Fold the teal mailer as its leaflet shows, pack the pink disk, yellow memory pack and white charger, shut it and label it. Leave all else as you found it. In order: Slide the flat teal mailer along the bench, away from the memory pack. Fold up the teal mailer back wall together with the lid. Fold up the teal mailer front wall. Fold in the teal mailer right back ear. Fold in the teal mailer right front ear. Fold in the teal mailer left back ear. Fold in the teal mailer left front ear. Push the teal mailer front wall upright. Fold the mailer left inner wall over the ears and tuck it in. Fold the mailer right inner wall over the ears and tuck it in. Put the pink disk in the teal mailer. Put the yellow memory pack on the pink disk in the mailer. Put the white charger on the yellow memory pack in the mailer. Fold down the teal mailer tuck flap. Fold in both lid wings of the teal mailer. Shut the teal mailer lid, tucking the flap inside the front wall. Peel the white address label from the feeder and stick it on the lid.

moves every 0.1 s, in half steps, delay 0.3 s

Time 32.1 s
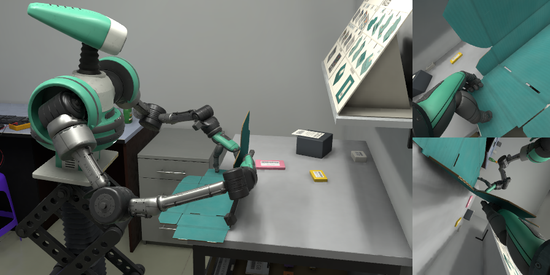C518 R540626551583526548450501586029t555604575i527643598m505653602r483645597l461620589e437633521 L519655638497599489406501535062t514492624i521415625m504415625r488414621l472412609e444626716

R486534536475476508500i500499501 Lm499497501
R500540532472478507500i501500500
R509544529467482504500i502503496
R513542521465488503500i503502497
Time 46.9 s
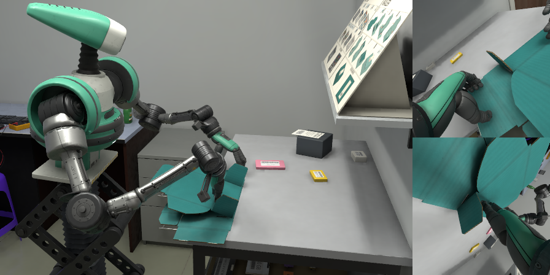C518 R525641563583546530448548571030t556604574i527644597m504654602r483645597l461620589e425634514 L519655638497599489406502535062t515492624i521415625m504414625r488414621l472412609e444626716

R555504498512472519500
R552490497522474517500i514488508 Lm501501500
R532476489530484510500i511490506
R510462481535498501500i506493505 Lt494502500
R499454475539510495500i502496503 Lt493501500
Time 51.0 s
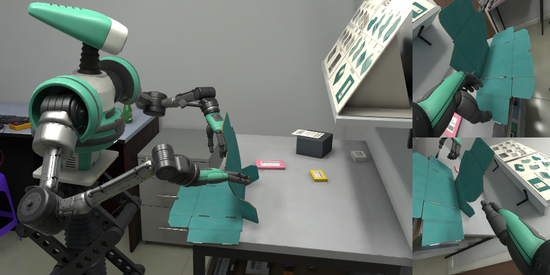C518 R504629513528595510568473568030t556604575i526643597m504654602r483645597l461621588e402625499 L509636638502600493455507589062t515492625i521415625m504414625r488414621l472412609e447614724

hold
hold
hold
R498500501
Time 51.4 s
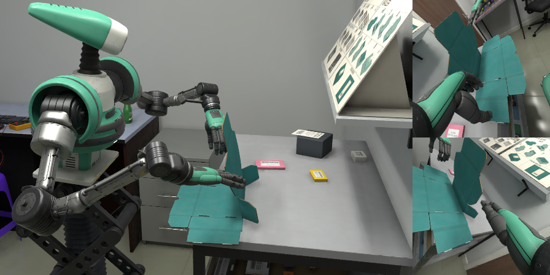C518 R500629515520597516576474559030t556604575i526643597m504654602r483645597l461621588e400625499 L508634638503600493469508595062t515492625i521415625m504414625r488414621l472412609e448613723

R496498501
hold
hold
hold
Rt503498500i500498502m500499500l500500499
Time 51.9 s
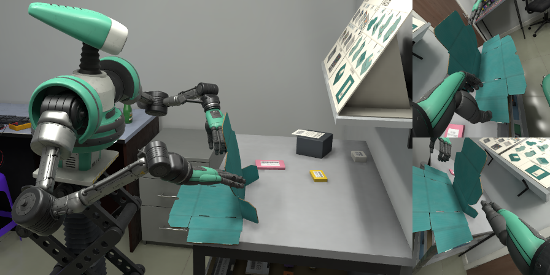C518 R499629515520597516576474560030t556604575i526643597m504654602r483645597l460621588e399625499 L508634638503600493469508595062t515492625i521415625m504414625r488414621l472412609e448613723

Rt519481511i498490510m500493506r500498502
Rt521453530i497480518m500481515r502489511l501500500
Rt500424545i496472522m500467520r503483515l505496505
Rt457409541i496473518m500466515r504467520l509489510
Rt445427523i497483510m500472509r503474514l509487511
Rt455460506i499490505m500484503r502484508l506490507
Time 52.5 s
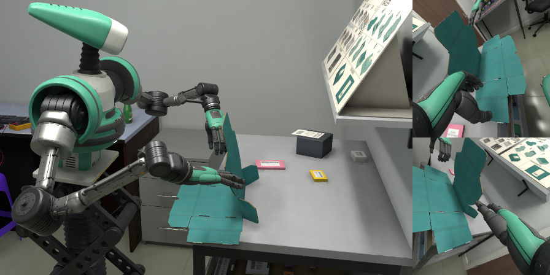C518 R500629515520597516576474560044t576577592i524630610m504641612r484639604l461618591e399625499 L508634638503600493469507595062t515492625i521415625m504414625r488414621l472412609e448613723

Rt480479497r501492503l503495503
Rt489491497
Rl501499501 B498498500
Rl501500500 B494491498
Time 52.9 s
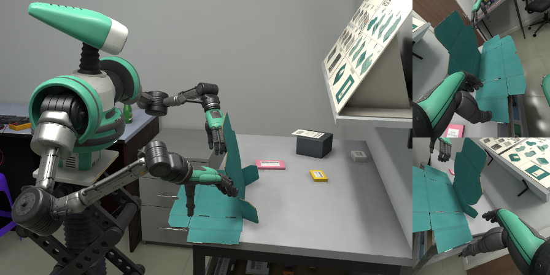C518 R500629515520597516576474560096t523495625i521607624m505607625r487611621l471605601e399625499 L508634638503600493469507595062t515492625i521415625m504414625r488414621l472412609e448613723

B488481497
B483473495
Rl500499501 L493496492502500499500 B480468494
R496500495 B478465493
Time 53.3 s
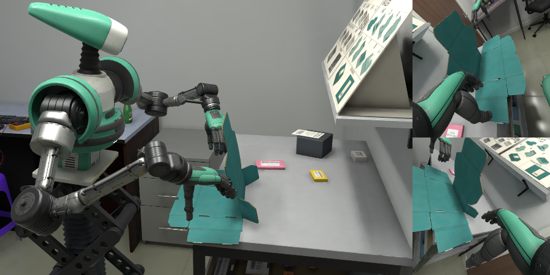C518 R498629514520597516576475559096t515488623i521606624m505606625r487607622l472604602e396625496 L507634636502600493469508595062t515492625i521415625m504414625r488414621l472412609e445613720

Rl500499501 B479466494
Rl500501500 B482471495
B487479496
B492488498
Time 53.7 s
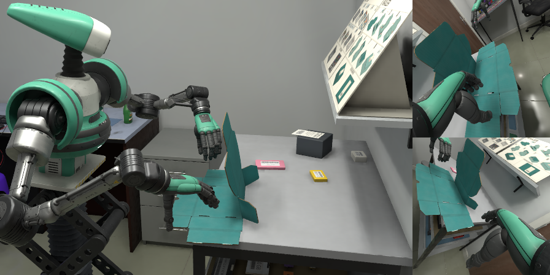C518 R486629500521597516577474558096t515487623i521606624m505606625r487607622l472604603e386625486 L497634622503600493471507595062t515492625i521415625m504414625r488414621l472412609e439613709

hold
hold
hold
hold
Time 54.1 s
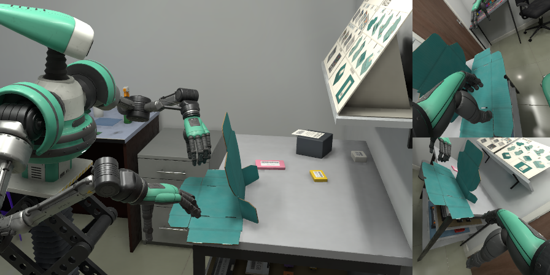C518 R477629489521596516578474557096t515487623i521606624m505606625r487607622l472603603e377625477 L489634612503600494472507596062t515492625i521415625m504414625r488414621l472412609e432613700

hold
hold
Le498518490
Le496542474
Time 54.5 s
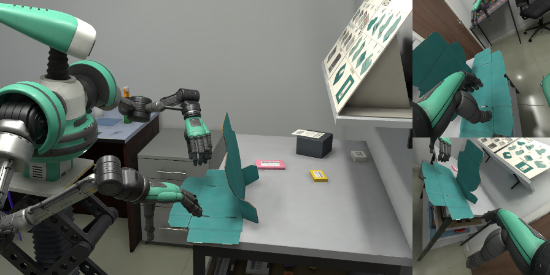C518 R478629491521597515578474557096t515488623i521606624m505606625r487607622l472603603e377625477 L490634613502600493472507596062t515492625i521415625m504414625r488414621l472412609e432613700

L503500501e494556462
Le493560455
L500498500e494558451
L500498500e494556446
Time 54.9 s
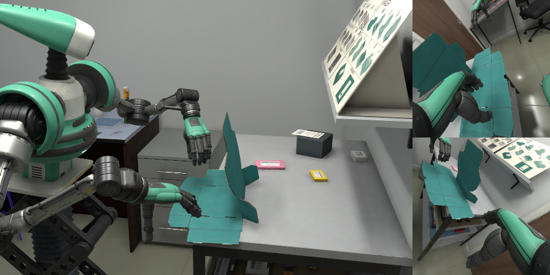C518 R478629490521597515578474557096t515487623i521606624m505606625r487607622l472603603e377625477 L490634613502600493472507596062t515492625i521415625m504414625r488414621l472412609e431621695

Le495546450
L501500502502498499500
hold
hold
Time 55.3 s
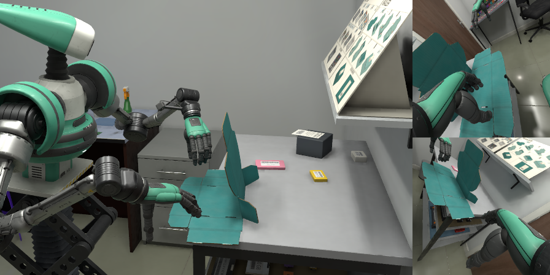C518 R478629490521597516578474557096t515487623i521606624m505606625r487607622l472603603e377625477 L490634612502600493472508596062t515492625i521415625m504414625r488414621l472412609e430630687

hold
hold
R508506548502510495500t500512501i500490501m499494500r500495500l500495503 L522504502502516495500
R515512597505518490500t500517501i500484501m499488500r500489500l500491505 L543510507506530489500
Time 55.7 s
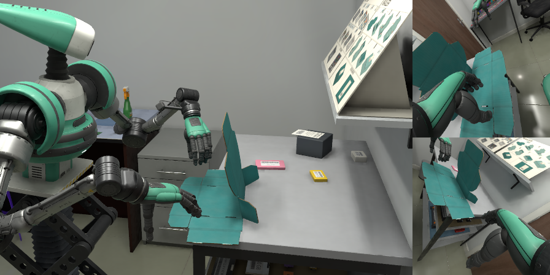C518 R478629490521597516578474557096t515487623i521606624m505606625r487607622l472603603e377625477 L490634613502600494471507596062t515492625i521415625m504414625r488414621l472412609e430633684

R519514619504522488500t500517501i500485501m500488500r500488500l500490505 L553512509508534488500
R519512619504522488500t500507500i500489500m500488500r500489500l500490504 L552512505508532488500
R518514617506522489500t500506500m500494500r500489500l500496502e503540542 L544512498508528488500
R518514616506522489500m500495500r500495500l500496501e512548553 L536514488507524491500
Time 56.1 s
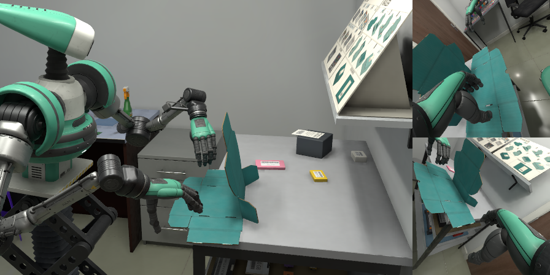C518 R481631507528595515582469548076t515503624i521591625m504596625r488597622l472595607e374630482 L497636614507600496489504599062t515492625i521415625m504414625r488414621l472412609e436630682

R518514616506522487500t500502500m500499500r500495500e519554565 L528518478506518493500
R518514617506522487500t500506500i500497500m500498500r500498500e521556580 L522520468504514494500
R518514617506522487500t500500501i500499500m500497500e523556596 L513524456
R515512614503522486500e515550608 L505524448499502498500
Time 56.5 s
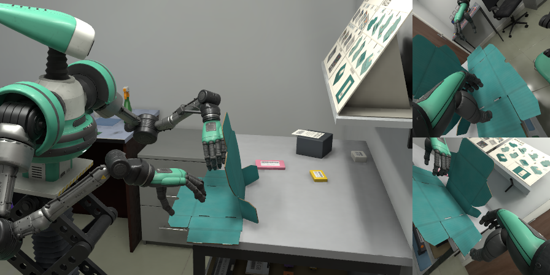C518 R485634532538592513586460532064t515508624i521586625m504589625r488588622l472588609e377640493 L506639612513599500508499600062t515492625i521415625m504414625r488414621l472412609e443628677

R503522606504520483500i500501500 L501526444499502498500
R486530596505520479500i500501500 L502526445
R461542582504520473500e400504580 L504526455
R443552568503516469500e376484557 L510526470
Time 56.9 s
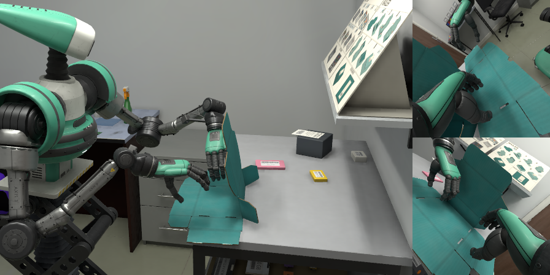C518 R488638557549587510585450517062t515508625i521585625m504586625r488586622l472588609e379650515 L508645601515599500512498599062t515492625i521415625m504414625r488414621l472412609e446629671

R445560552502510471500e389476539 L516526485
R458566536501506480500e423476524 L519528495
R479566519e466486496 L516526498
R500560504e502498478 L508522499
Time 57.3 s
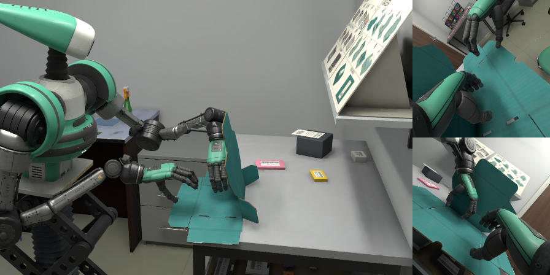C518 R479647572566575505575434505063t515508625i521585625m504586625r488586622l472588609e356649530 L510651594515599500512498599062t515492625i521415625m504414625r488414621l472412609e447630666

R523538493499500498500e530510478 L502522499
R538514492e541514488 L500518500
R530502495e531510496 L501518502
R514500497
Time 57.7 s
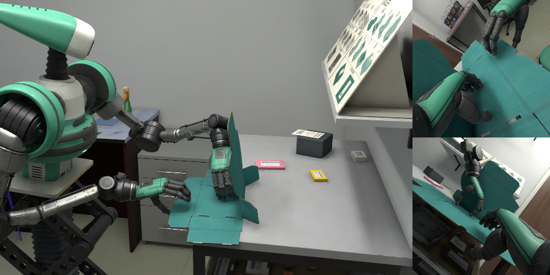C518 R478659574570572505572430504063t515508625i521585625m504586625r488586622l472588609e354648528 L512655594516599500512499599062t515492625i521416625m504414625r488414621l472412609e447631665

Li501498500
L501518502
Li501497501
Li501497501
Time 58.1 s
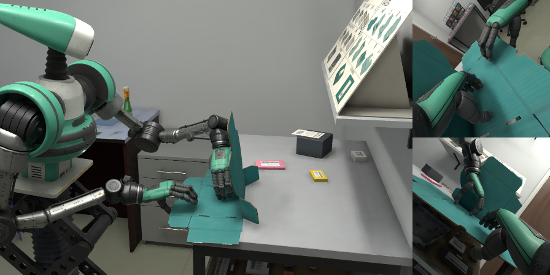C518 R482659574570572505571430504063t515508625i521585625m504586625r488586622l472588609e358649527 L512655594516599498512500599062t515492625i521416625m504414625r488414621l472412609e447631665

R504500500
hold
Li501496501
hold
hold
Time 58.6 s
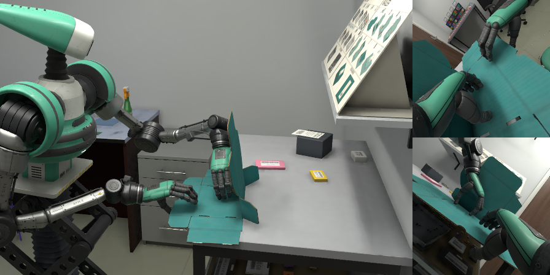C518 R482659574570571505571430504063t515508625i521585625m504586625r488586622l472588609e358649527 L512655594516599498512500599062t515492625i521416625m504414625r488414621l472412609e447631665

R506480498500500504500 L503518501506498504500i501495500
R507460497499498509500 L504518500506498509500
R510454498498494512500 L504518499506500510500
R515454500499494513500 L502518499506500510500i501495500
R523454499500494515500t499503499 L502518499506500510500
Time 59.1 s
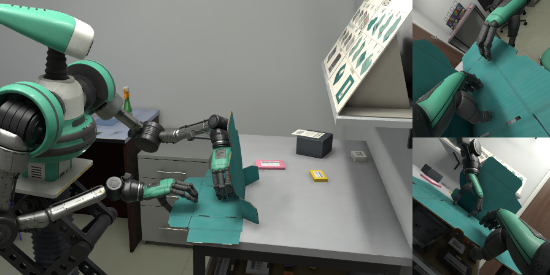C518 R482655574568574505573432505063t516507625i521585625m504586625r488586622l472588609e361650525 L512655594513599498511501599062t515492625i521415626m504414625r488414621l472412609e447631664

R530456499500492515500 L503518501506500510500
R535462497499492513500t499507500 L502516499506500509500
R540466497498492512500t499507500 L500516500506502509500i501495500
R544472498498492512500t499508500 L500516500504502511500
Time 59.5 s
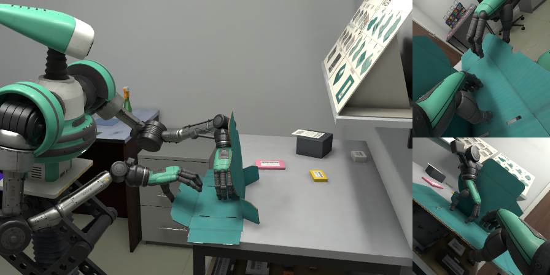C518 R486646574559580507580440509067t515504624i521585625m504586625r488586622l472588609e374651520 L512655594506600499511500599062t515492625i521415626m504414625r488414621l472412609e450629662

R548480496499492509500t500510500 L500516500504500511500
R550488495499492509500t501511500
R552496497497492510500t501512500 L499516503504500505500t501501500i501499500
R552504497497492510500t501512500e558486488
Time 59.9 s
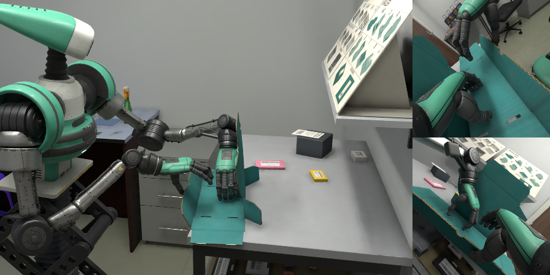C518 R494641573552585510583447515067t514503624i521585625m504586625r488586622l472588609e388651518 L513656593499600501511499599063t514491624i521412626m504415625r488414621l472412609e452628660

R548512496499492509500t501513501e547486488 Lt502501500i501500500
R542516497500494506500t501514501e534488493 Li501501499m500499501
R533516498500496504500 Li501502500
R523514498t500512500
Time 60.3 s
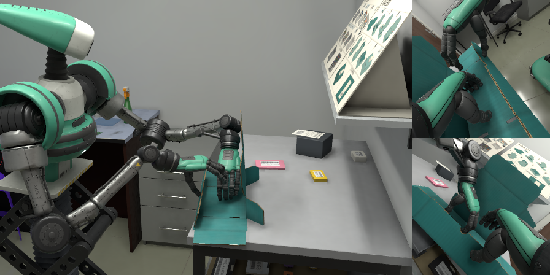C518 R503642573545589511586454522065t515505624i521585625m504586625r488586622l472588609e400648516 L513656593498600501511499599064t514492624i521411625m504415624r488414621l472412609e452628659

Li500502501m501499502
hold
Rt500509499 Li499503500m502498502
Rt499508499 L497516503503502503500
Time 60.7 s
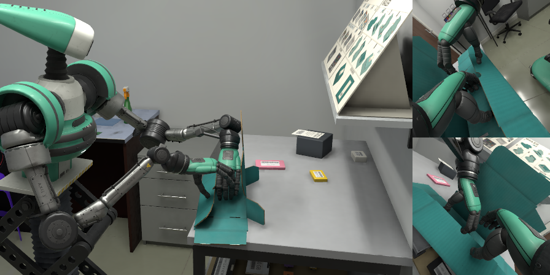C518 R507644573542590512587456524061t516510625i521585625m504586625r488586622l472588609e404647516 L513656593498600501511499599063t515492624i522413625m503415625r488414621l472412609e452628659

hold
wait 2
Rt499508500 Li500499500m501498502
Rt499507500
Lm501497502
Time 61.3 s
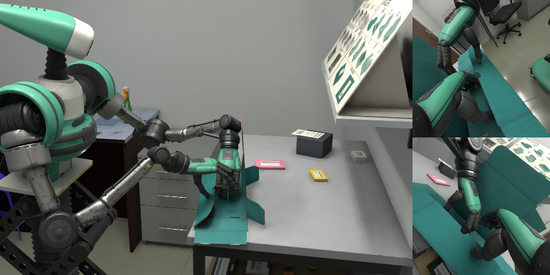C518 R507644573542590512587456524061t516509624i521585625m504586625r488586622l472588609e404647516 L513655593498600500512500599063t515492624i521415625m504415625r488414621l472412609e452628659

Lt501499500
hold
Rt498506500
hold
hold
hold
Lt500499500m500497502
Rt498506500
hold
Rt498505500
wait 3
R483494496500504496500t499505500i500497500m500497500r500497500l500497500
R461478494503508490500t500506500i500495500m500492500r500492500l500491500
R453464490502510488500i500495500m500490500r500490500l500495500 Lm501496501
R457458483501506491500t500499500i500495500m500495500r500495500l500496500
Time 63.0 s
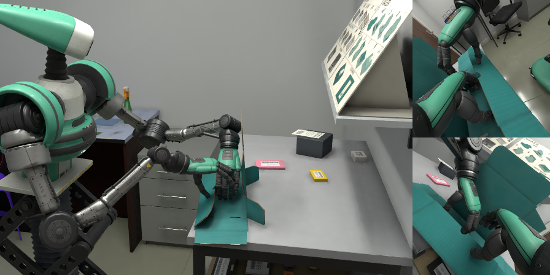C518 R506643573543589512586455523060t515510625i521585625m504586625r488586622l472588609e402647516 L513655593498600500512500599062t515492624i521414625m504415625r488414621l472412609e452628660

R470468462501492497500i500495500m500496500r500496500l500497500 Lt499500500
R484484438499478503500t500500499i499500500m501500500r500497500l500495500
R496498413496466506500t500508499i500498500m500498500r500496500l500495500
R504504400493458509500t500510499i500498500m500498500r500499500l500499500
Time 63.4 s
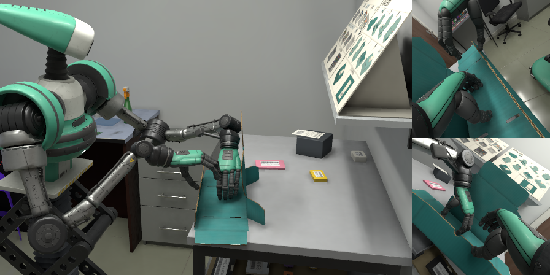C518 R497634569549586512584450521051t515512625i521578625m504577625r488577622l472580609e395648512 L513655594498600500512500599062t516491624i521414625m504414625r488414621l472412609e452628660

R508506394493456509500t500510500i500495500m500497500r500501500 Lt499501500m500497502
R510508393495456510500t500501501i500498500m500499500 Lm500497502
R517512396495456510500e505430436
R527516399495456510500m500501500e528460474 Lt499501500
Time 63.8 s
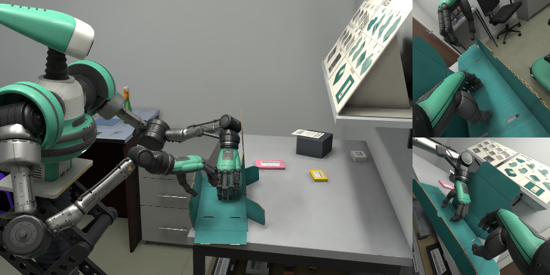C518 R496634552541589519578455544042t515519624i521576625m504575625r488574622l472577609e393638493 L513656593498600501512500599062t515491624i521414625m504414625r488414621l472412609e452628660

R538524406495454510500t500499500 Lm500497502
R542526417495456509500 Lt499501500
R529516452496472506500
R511506485
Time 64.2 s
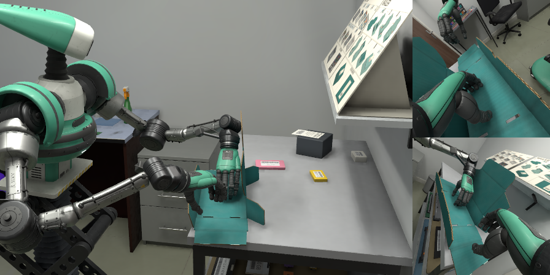C518 R500638528524593528559463572041t515519625i521575625m504575625r488576622l472577609e398623478 L512655593498600500512500599062t515492624i521414625m504414625r488414621l472412609e452628660

hold
hold
hold
R498502501500500500500 L495516504 B502501500
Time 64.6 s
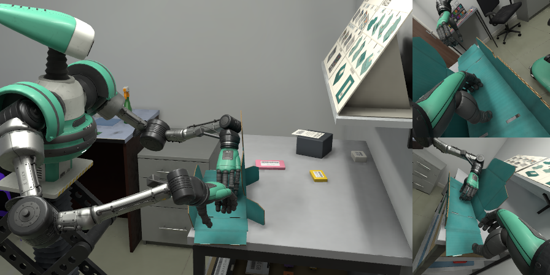C518 R503640521518594529551466579041t515519625i521575625m504575625r488576622l472577609e405622480 L512655593498600500512500599063t515492624i521414625m504414625r488414621l472412609e452628660

R490502502 L487516505 B506501500
R484502504 L481516507m500498502 B509500500
R482502503 L477516507 B511500500
R479502502 L476516505 B512500500
